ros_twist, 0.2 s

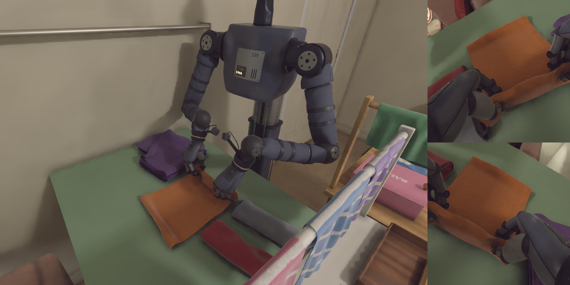R 386 -14 849, -19 28 -94, 96 -16 -24, 6, tips 15 36 124, 21 58 125, 4 58 125, -12 53 122, -27 54 109. L 409 125 853, -27 -20 -94, -96 16 24, 4, tips 16 -38 124, 21 -57 125, 4 -58 125, -12 -52 122, -28 -54 109. Base. Camera 909 486 1441, -66 -54 -53, -65 76 3

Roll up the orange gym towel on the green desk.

right_twist: {linear: {x: -0.003, y: 0.000, z: -0.016}, angular: {x: 0.05, y: 0.18, z: 0.00}}
right_gripper: {position: 0.000}
right_thumb: {thumb_x: 0.000, thumb_y: 0.000, thumb_z: 0.000}
right_index: {index_x: 0.000, index_y: 0.000, index_z: 0.000}
right_middle: {middle_x: 0.000, middle_y: 0.000, middle_z: 0.000}
right_ring: {ring_x: 0.000, ring_y: 0.000, ring_z: 0.000}
right_little: {little_x: 0.000, little_y: 0.000, little_z: 0.000}
left_twist: {linear: {x: 0.001, y: 0.002, z: -0.018}, angular: {x: 0.05, y: 0.18, z: 0.00}}
left_gripper: {position: 0.000}
left_thumb: {thumb_x: 0.000, thumb_y: 0.000, thumb_z: 0.000}
left_index: {index_x: 0.000, index_y: 0.000, index_z: 0.000}
left_middle: {middle_x: 0.000, middle_y: 0.000, middle_z: 0.000}
left_ring: {ring_x: 0.000, ring_y: 0.000, ring_z: 0.000}
left_little: {little_x: 0.000, little_y: 0.000, little_z: 0.000}
cmd_vel: {linear: {x: 0.000, y: 0.000}, angular: {z: 0.00}}
